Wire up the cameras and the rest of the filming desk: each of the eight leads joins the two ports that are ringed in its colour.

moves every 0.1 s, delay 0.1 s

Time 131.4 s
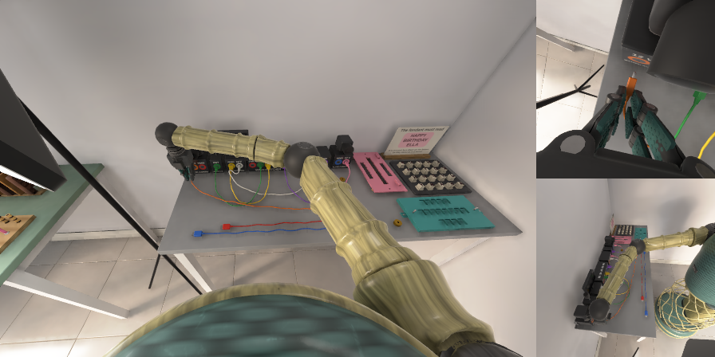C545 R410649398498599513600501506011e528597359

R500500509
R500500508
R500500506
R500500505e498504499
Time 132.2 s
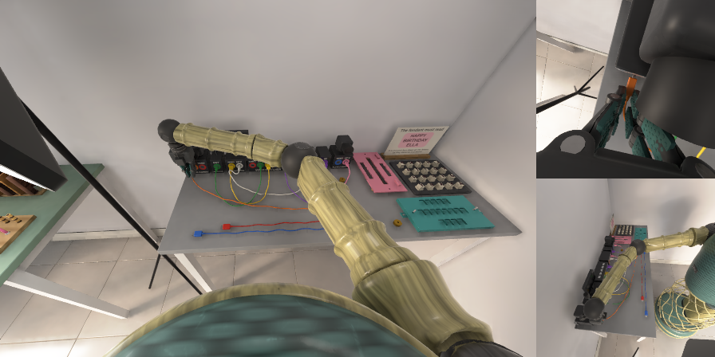C545 R410649403499599512600501506011e525597358

R500502511
hold
hold
R501501504
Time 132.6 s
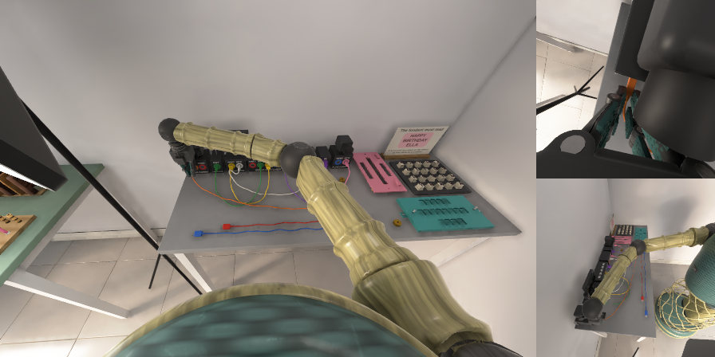C545 R410649404499599512600501506011e524596359

R501501501
hold
hold
R501501500500500499510
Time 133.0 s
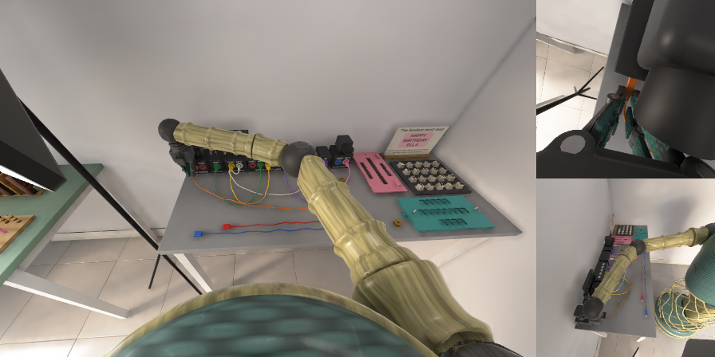C545 R410649404498599513600501506011e525596358

R501499499500500499508
R500488496
R501475493501501500515e504490502
R506466489e510489503
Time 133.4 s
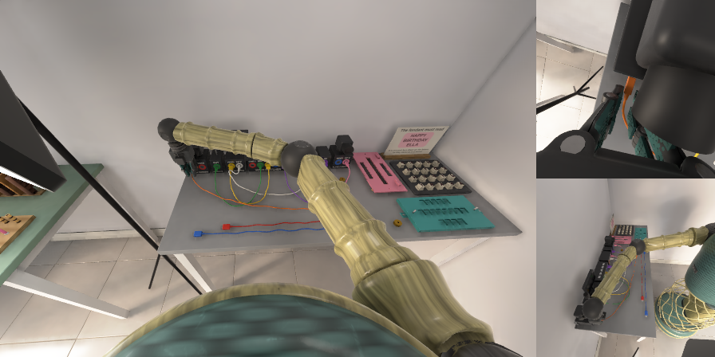C545 R410647403499599512600500506019e525594358

R514466486500503500500
R532477485499509500500e534493507
R549491484498515500500e548502508
R559499485498517500500e557508506
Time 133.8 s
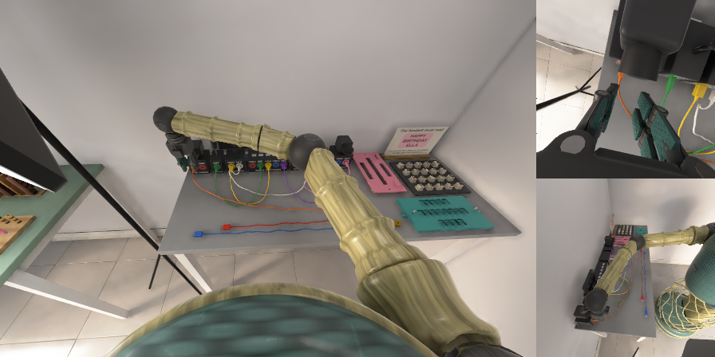C545 R417634397500599513600501500034e534590361

R562500484498517500500e561498504
R562501483498518499500e560486502
R562500483498518499500e560493498
R562501484498518500500e558499495
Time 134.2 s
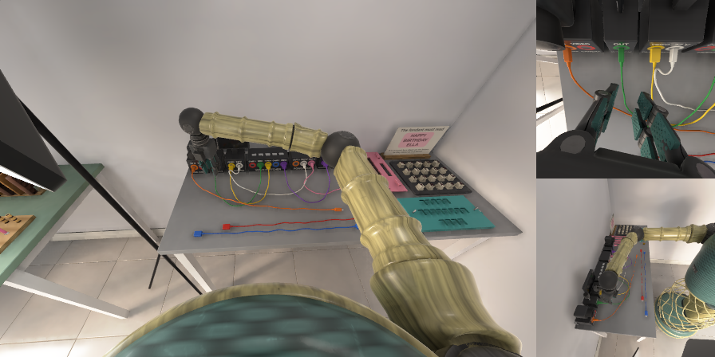C545 R443633391502599512597501474034e560588363

R562501484498518500500e561486492
R562501484497518500500e560485489
R562499483497518500500e557492486
R562501483498518500500e558501482
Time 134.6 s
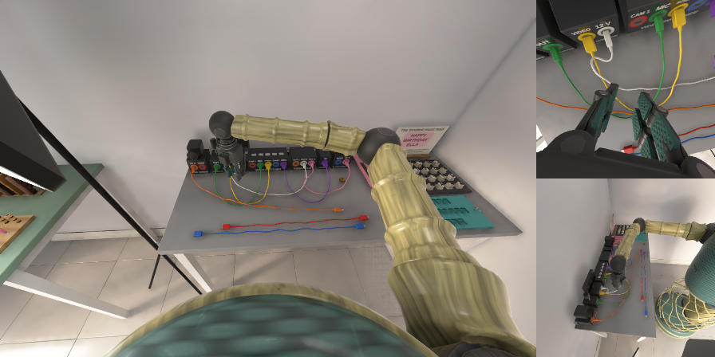C545 R470634384504599509586501449034e587585359

R562501484498517500500e558502479
R561500484498517500500e557503476
R561501483498518500500e555503473
R562500484498518500500e555502469
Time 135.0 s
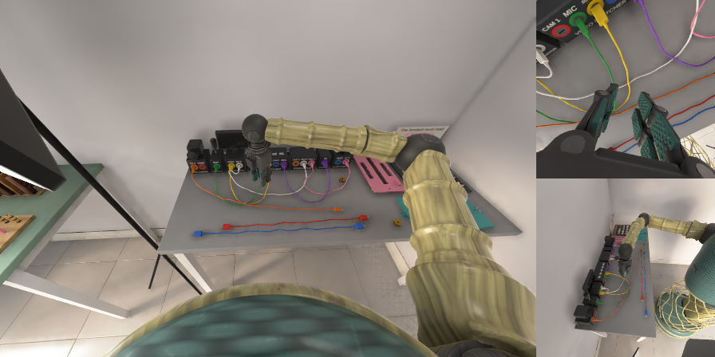C545 R497634377505600506570501429034e612585350

R562502483498518500500e556502465
R562501484498518500500e553501462
R561500484499518500500e553500458
R561500484499518500500e550498455
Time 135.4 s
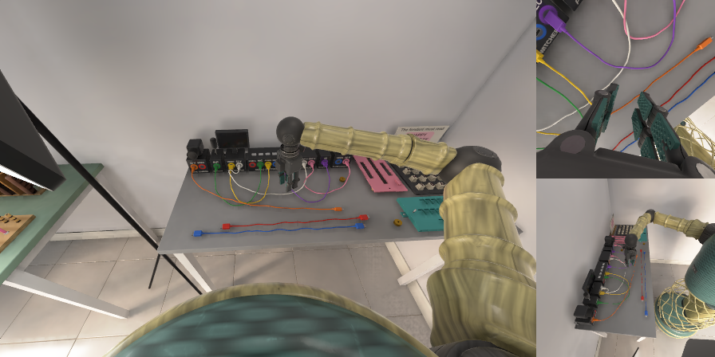C545 R524634370505600503549500413034e636586335

R561501483498518500500e548499452
R561500484499517500500e545498449
R560502484499517500500e543499446
R553505485499515500500e537499449
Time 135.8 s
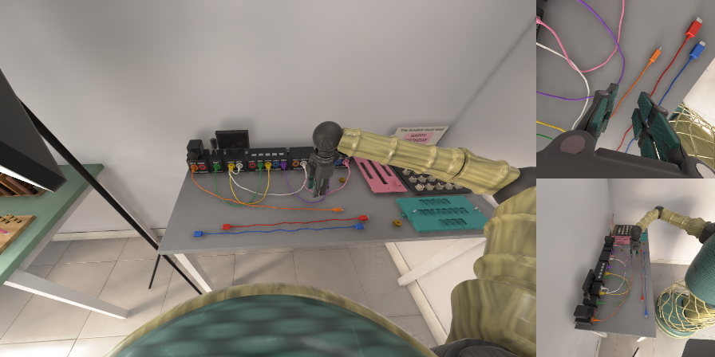C545 R550634363505600501524500403034e658586314

R544508487499511500500e526500458
R531509492499506500500
R519509495
R509507497
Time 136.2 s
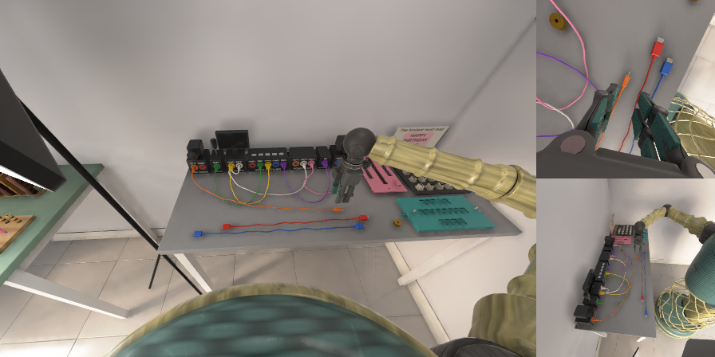C545 R570637358504600500507499400034e670585295

R503504499
hold
hold
hold
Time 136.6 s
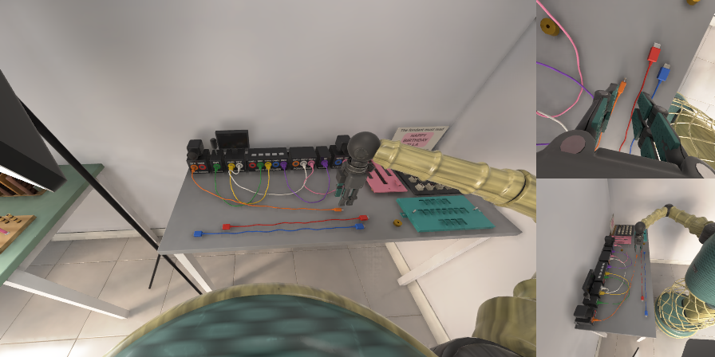C545 R573640357504600499507499400034e672586292

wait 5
R499499499
hold
hold
hold
R497509502501503500486
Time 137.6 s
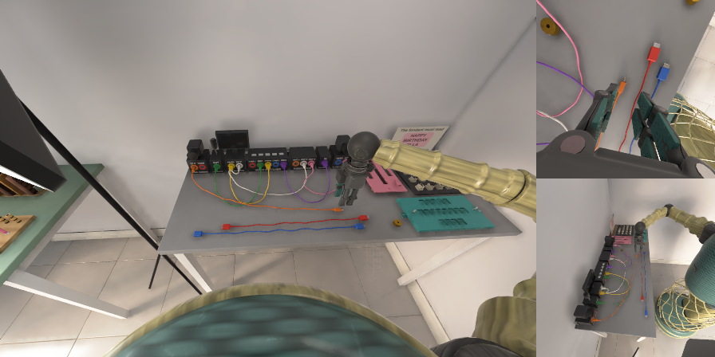C545 R573639357504600499507499400034e672585292

R494519504501505500500
R492525505501506500500
R492527505501507500500e496512507
R495526503
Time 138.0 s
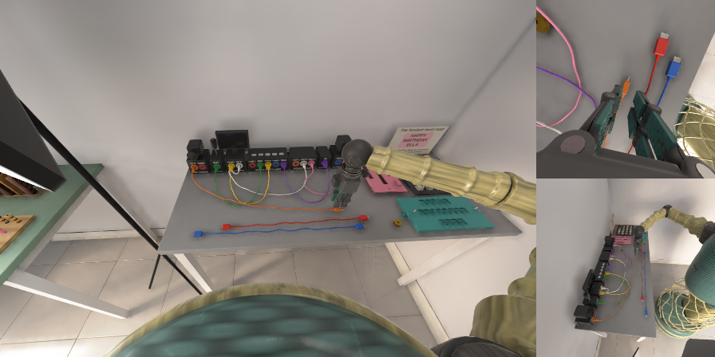C545 R570648359504600500500500400020e671587294

R498523501
R499516501
R500511500
R500506500
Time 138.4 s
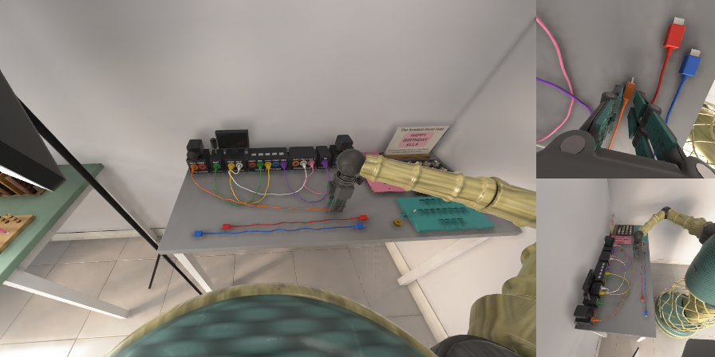C545 R569657360504600500497500400020e669591296

R500503499500501500500
hold
R499500500500500500500
R499499500500500500480
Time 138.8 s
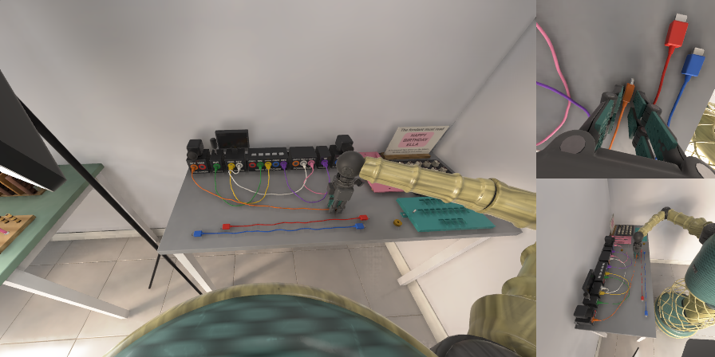C545 R569658360504600500496500400020e669591296

hold
hold
hold
hold
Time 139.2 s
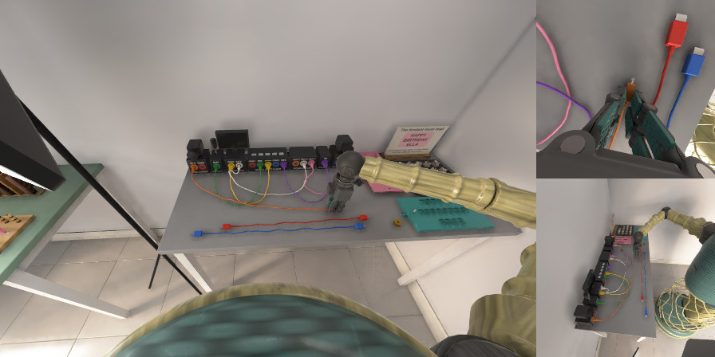C545 R569658360504600500496500400011e669591296

hold
R498488502
R496475505500499500500e497495505
R493468509500498500500e494494510
R490469512500495500500e491492515
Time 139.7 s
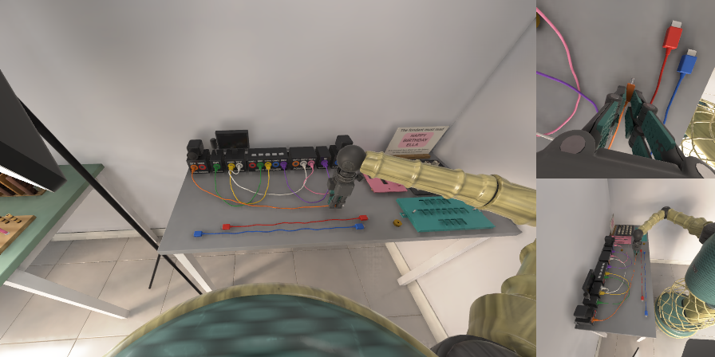C545 R568652361504600500497500400011e669591297

R487477517500486500500e490493518
R486486521500478500500e488497520
R483492523500474500500e486500522
R482493524500473500500e483499524
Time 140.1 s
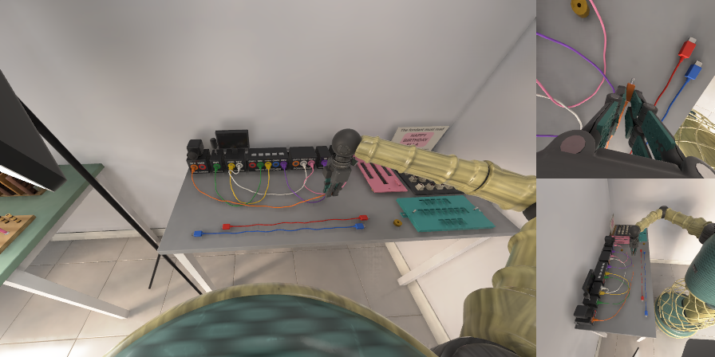C545 R563642369503600501522500402011e665587304

R481494525501472500500e483499523
R481495525501472500500e483500522
R482494524501473500500e483498521
R482494524501473500500e482497521
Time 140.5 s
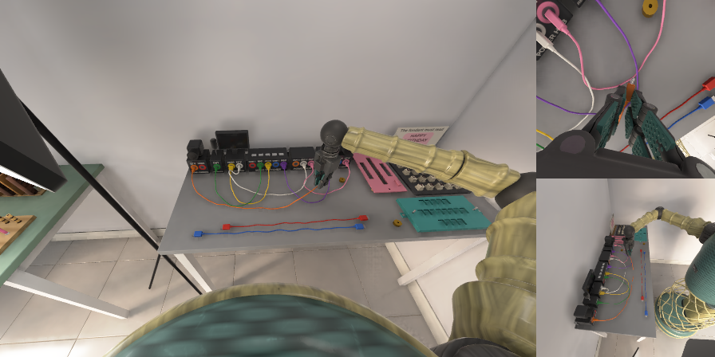C545 R555640380503600502560500420011e657588315

R481494525500473500500e483498520
R481494525500473500500e480499521
R481494525501473500500e483498518
R482494524501473500500e483498517
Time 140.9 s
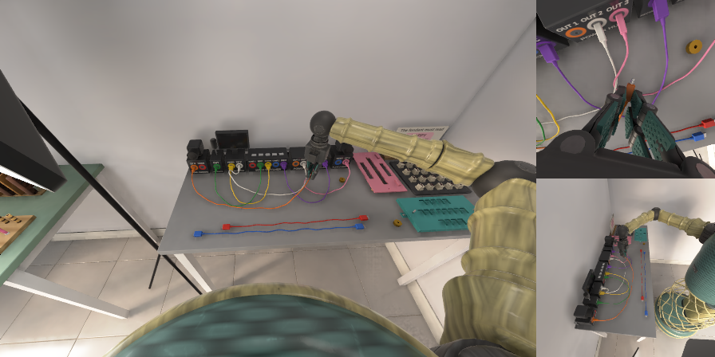C545 R547638391502600503587500451011e649587324

R483495523500473500500e482498517
R483497523500473500500e481498517
R485501519501474501500e486501512
R489506516501478501500e489502509
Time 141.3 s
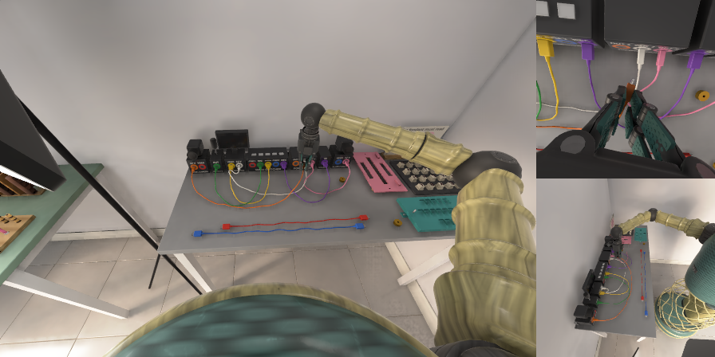C545 R539635401500600503600500490011e640585332

R492516513501487500500e489508508
R493525512
R496526508
R499520504
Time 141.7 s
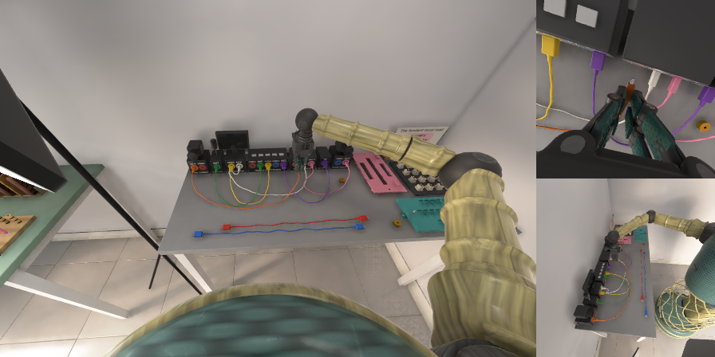C545 R536645407499600504600501507011e635589335

R500510501
R500505500
hold
hold
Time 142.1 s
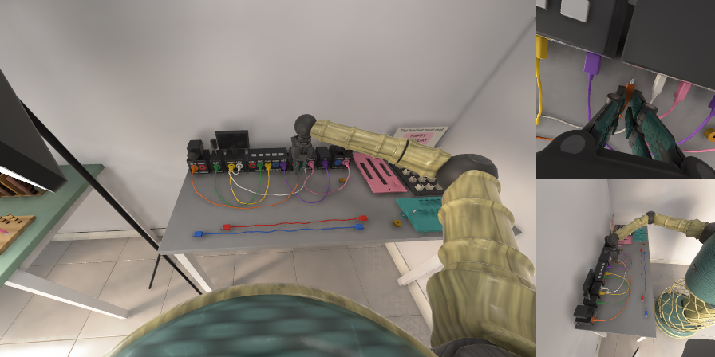C545 R536649408499600504600501506011e635591336

hold
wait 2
R499499503e497504502
R499499506
R499500508
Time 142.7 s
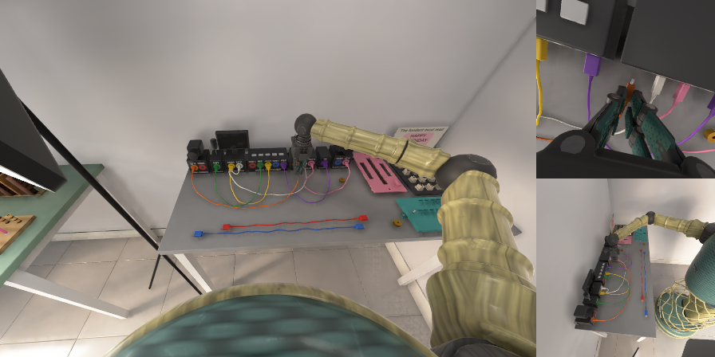C545 R535648409499600504600501506011e635591336

R499499509
R499499507
R499500506
R499500505
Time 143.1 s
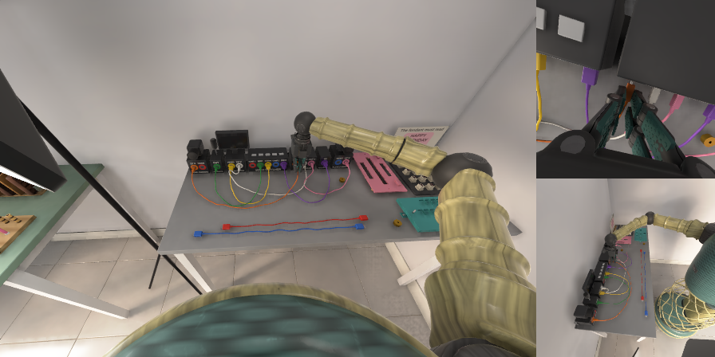C545 R535648412499600504600501506011e633591337

R499500505
R499500506
R499501507
R500501508
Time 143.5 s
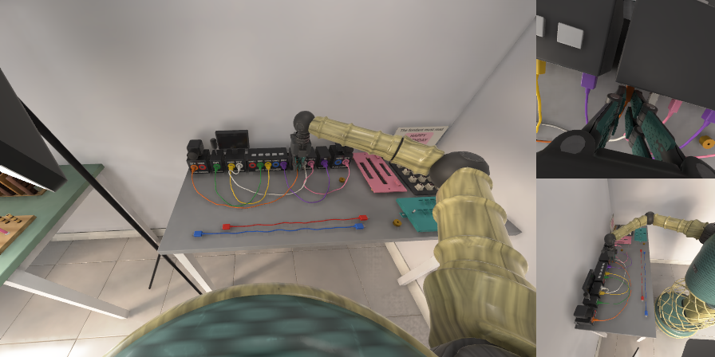C545 R535648414499600503600501506011e632591339

R500501508
hold
hold
R500501504
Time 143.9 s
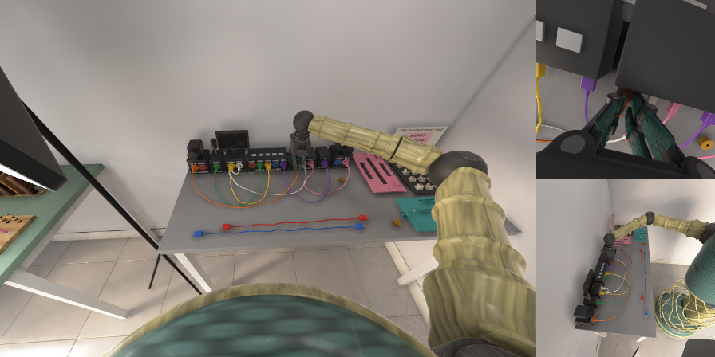C545 R535648415499600503600501506011e631591339

R500501501e501503499
R500501500
hold
hold
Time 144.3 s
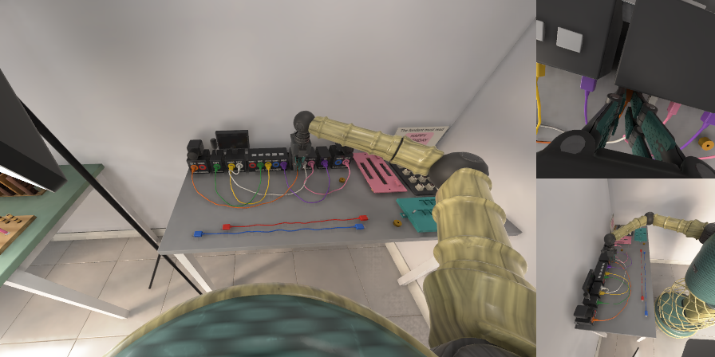C545 R535649414499600504600501506011e631591338

R499500500500500500510
R499498499500500500508
R500488497
R500476493500500500522e504491498
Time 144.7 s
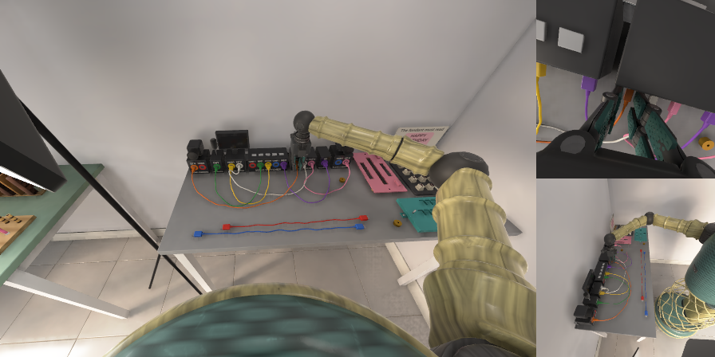C545 R535648414499600504600501506019e631591338

R497468488500499500500e504490498
R492468482500496500500e504487498
R482479475500488500500e501490500
R472492468500479500500e496497503
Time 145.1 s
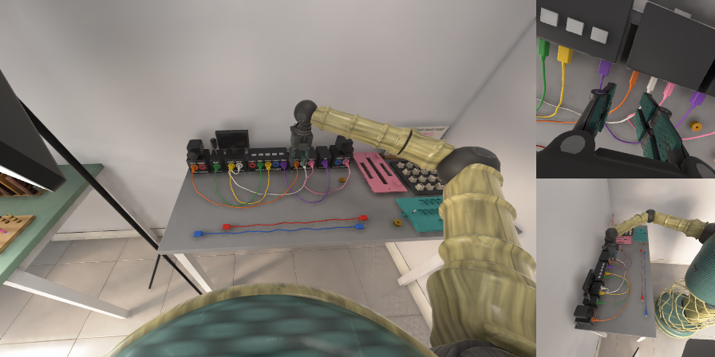C545 R533635408499600505599501511042e633586337

R465502463501474500500e493502505
R462505461501473501500e491505506
R462506460500473501500e488504508
R462505460500473501500e486505509
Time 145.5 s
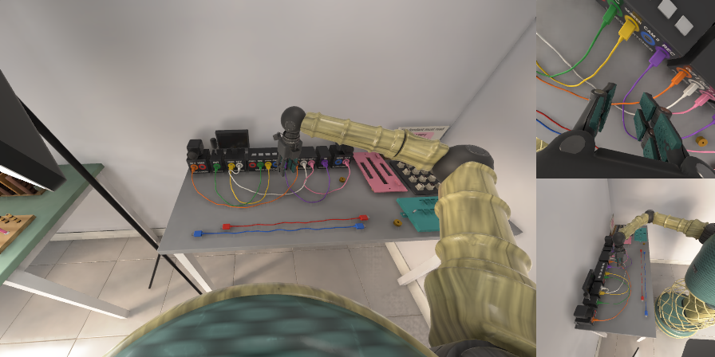C545 R518636391496600505588500548042e631586339

R461505460501473501500e484507510
R461505461501473501500e483505511
R462506460500473501500e478504513
R462505460500473501500e477506513
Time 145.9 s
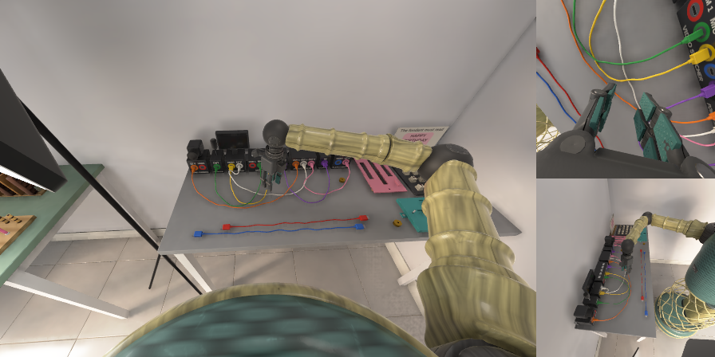C545 R501638374494600505561500579042e624588344

R462505460500473502500e475505513
R462505460500473502500e474506513
R461506460500473502500e470507514
R462506461500474502500e466505514
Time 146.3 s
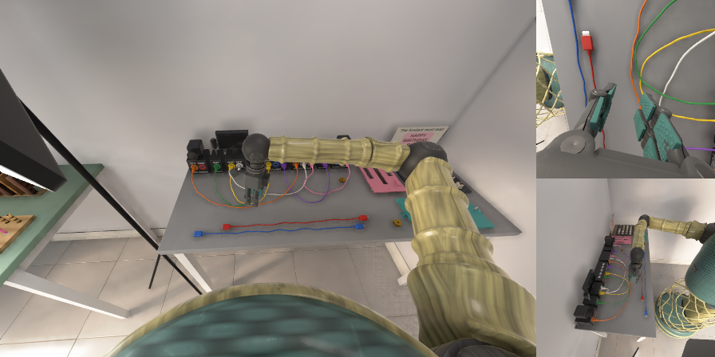C545 R485641356490599503523500597042e612590350

R467509465500478501500e469508512
R473511471499483501500e473510509
R481511479499490501500e481508506
R487510487e488506504
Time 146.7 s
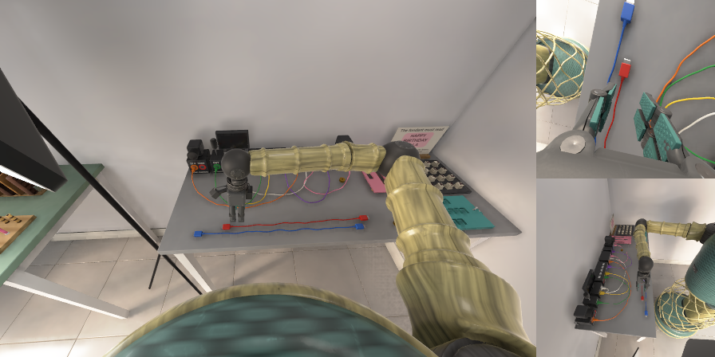C545 R471645342489599499493500600042e599593355

R493506493e494505502
R497503497e497505500
Re501501500
hold
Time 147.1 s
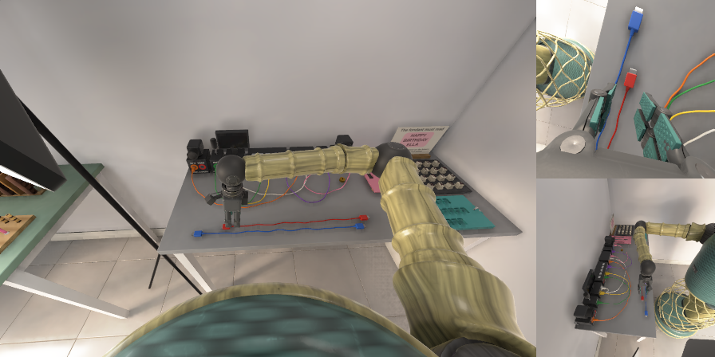C545 R468647339488599499492500600042e595596356

hold
hold
hold
R498509500500500500486
R497518501e498511499
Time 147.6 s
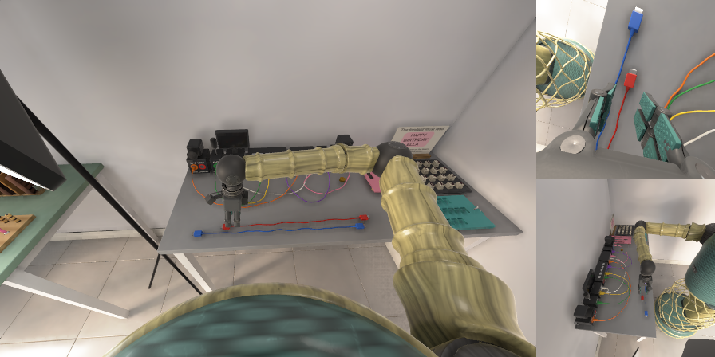C545 R469646339488599499492500600042e595595356

R497522500e498515498
R497520500e498511499
R498515499e499509499
R499509500
